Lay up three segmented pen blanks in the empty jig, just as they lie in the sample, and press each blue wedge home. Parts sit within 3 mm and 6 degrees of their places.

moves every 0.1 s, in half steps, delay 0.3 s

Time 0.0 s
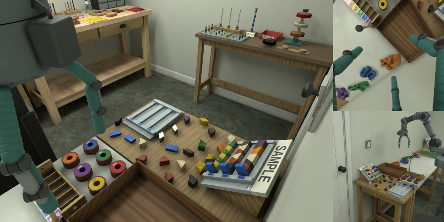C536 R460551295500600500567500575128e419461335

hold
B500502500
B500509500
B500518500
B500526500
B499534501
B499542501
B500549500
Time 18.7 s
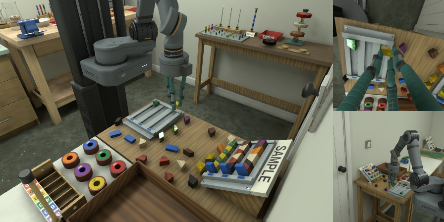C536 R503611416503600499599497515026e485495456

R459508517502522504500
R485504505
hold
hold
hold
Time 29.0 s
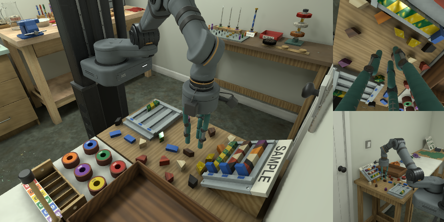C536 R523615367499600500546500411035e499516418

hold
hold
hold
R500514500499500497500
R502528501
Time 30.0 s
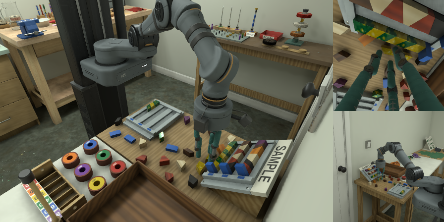C536 R529623359501600499536499407035e504525409

hold
R500500500500502500489
hold
R500500500500500500500
hold
hold
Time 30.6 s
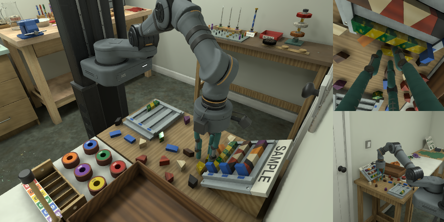C536 R529623359501600498536498407030e504526409

R500500500500500500495
R500492500
R498478499
R498464499
R500456500
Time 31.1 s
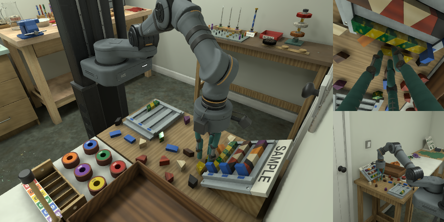C536 R529623359501600498536498407027e504526409

R491462511500494500500
R473476530500486500500
R452484553500478500500
R432486574502470501500
R418490586501464503500
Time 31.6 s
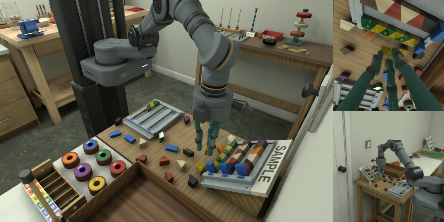C536 R528614361501600498539498408027e502520411

R413494590501462503500
R414496593502462504500e456460576
R416496590502462504500e458464570
R416500590502462504500e459464564
R415502591503462502500
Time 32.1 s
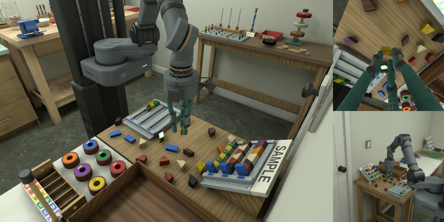C536 R507611382502600497565496424027e491506429

R414504588503462502500
R413508590502462504500
R424510580502466504500
R443512564502474504500
R463510538502484501500
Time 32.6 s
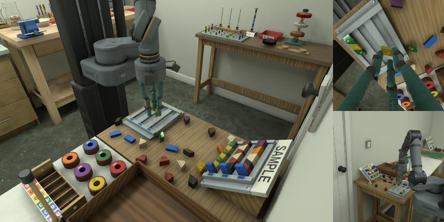C536 R484611407502600498588497452027e479496448

R485504514502494501500
hold
hold
hold
R500504500505502496500
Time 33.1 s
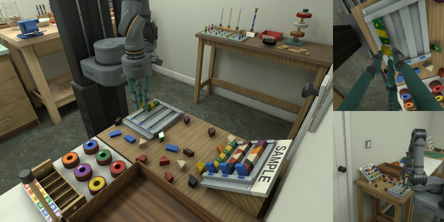C536 R473613419502600499594498467027e474493457

R500510500507504492500
R499520497506504494500
R501526498
R500526500
R502522501
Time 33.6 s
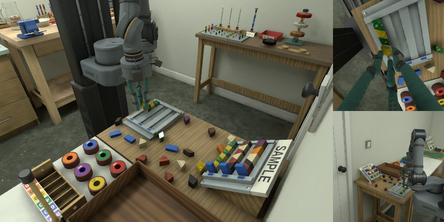C536 R473615419505600503594496465027e473494454

R502514504
R504506505
hold
hold
hold
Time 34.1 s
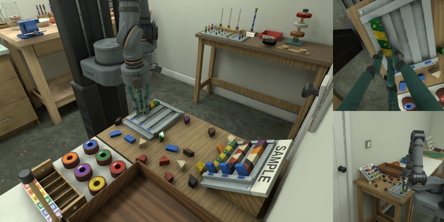C536 R474620419505600503594496465027e472496448

R502502501500500500510
R502502501500500500507
hold
hold
R500500500
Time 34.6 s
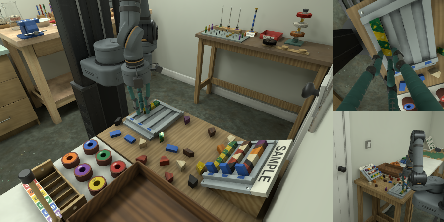C536 R474620419505600502594496465028e473496449

R498492499
R498482499
R498476499
R502472497500496500500
R513476475498480499500
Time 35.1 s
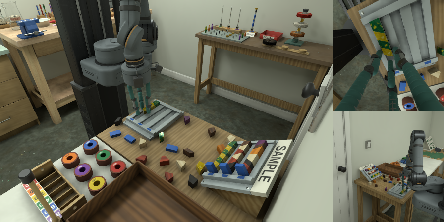C536 R474619419505600503594496465034e473496449

R526482448497460501500
R542490418497434501500
R555496397496416500500
R559504386495408501500e528538426
R557510390495410501500
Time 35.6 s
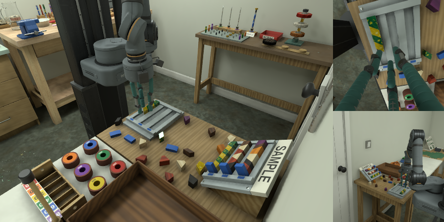C536 R478613411504600502599496487034e475494450

R548516412496428500500
R535518434496448500500
R518512466496472500500
hold
R500500500498498499500
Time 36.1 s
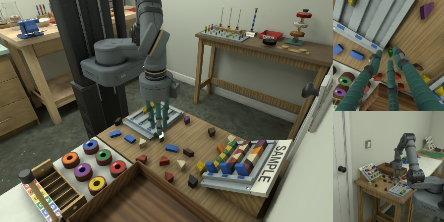C536 R492615384501600502580498559034e483504430

hold
hold
R500512500
R500522500
R501528498
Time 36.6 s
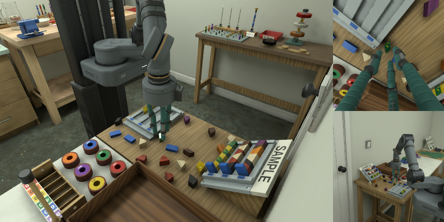C536 R494616381501600501575499566034e484506427

R500530500
R500526500
R500518500
R500510500
hold
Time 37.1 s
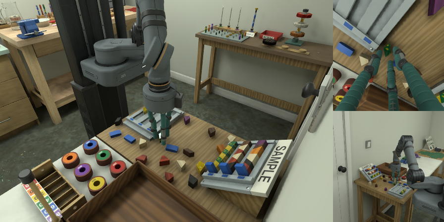C536 R494622381501600501575499566034e485508424

hold
hold
R500500500500500500485
hold
hold
hold
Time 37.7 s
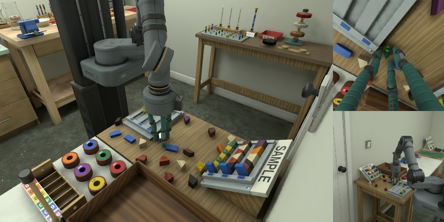C536 R494624381501600501575499566034e485510423

hold
hold
R500494500
R500484500500500500497
R500472500
R500464500
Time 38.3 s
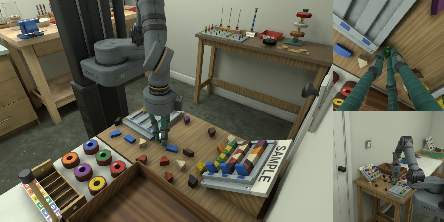C536 R494624381501600501575499566021e485510423

R512466507500516500500
R535478523500544500500
R550496537500562500500
R555514540500568500500
R541520529501554498500
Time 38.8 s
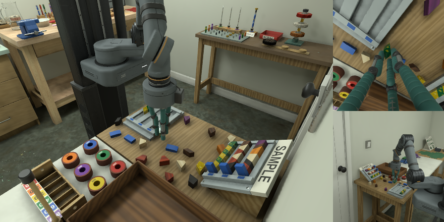C536 R495617382501600500578499562021e485506427

R518512513501526498500
hold
R498500499500500500500
R500500500
hold
